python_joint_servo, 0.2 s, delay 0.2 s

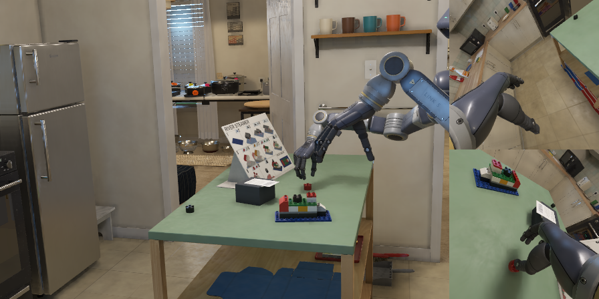R joints 59 71 -65 42 95 -81 -76, 554 -454 872, 0 1 -100, 61 79 1, 44, tips 15 17 124, 23 77 125, 6 77 125, -10 40 66, -21 39 60. L joints 84 89 -48 105 87 -96 19, 413 378 1136, 0 0 -100, -100 0 0, 96, tips 15 12 123, 21 -106 124, 4 -106 125, -13 -107 122, -28 -104 102. Torso joints 549. Base. Camera 424 1656 1426, 21 -96 -20, -98 -21 -5
right.servo_j([1.031, 1.234, -1.136, 0.734, 1.664, -1.420, -1.332])
right.gripper.move(0.044)
right.move_thumb(0.015, 0.017, 0.124)
right.move_index(0.023, 0.077, 0.125)
right.move_middle(0.006, 0.077, 0.125)
right.move_ring(-0.010, 0.040, 0.066)
right.move_little(-0.021, 0.039, 0.060)
left.servo_j([1.461, 1.556, -0.834, 1.833, 1.521, -1.681, 0.335])
left.gripper.move(0.096)
left.move_thumb(0.015, 0.012, 0.123)
left.move_index(0.021, -0.106, 0.124)
left.move_middle(0.004, -0.106, 0.125)
left.move_ring(-0.013, -0.107, 0.122)
left.move_little(-0.028, -0.104, 0.102)
torso.move(0.549)
base.move(0.000, 0.000, 0.000)

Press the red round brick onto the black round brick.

right.servo_j([1.012, 1.237, -1.157, 0.590, 1.687, -1.357, -1.383])
right.gripper.move(0.046)
right.move_thumb(0.015, 0.017, 0.125)
right.move_index(0.023, 0.077, 0.126)
right.move_little(-0.021, 0.039, 0.059)
left.servo_j([1.462, 1.555, -0.834, 1.834, 1.521, -1.681, 0.335])
